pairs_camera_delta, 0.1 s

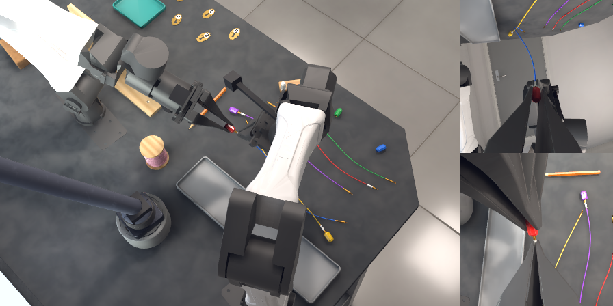R 23 -35 1060, -37 19 91, 47 -81 36, 2. L -7 -51 1067, 86 50 8, 50 -86 2, 11. Camera 1073, -9 -45 -89

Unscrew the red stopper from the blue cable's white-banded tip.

R: position x=+0 y=+0 z=+0 grip=-2 | L: position x=+0 y=+1 z=+0 rotation rx=-20.0 ry=-12.0 rz=-1.9 grip=-3
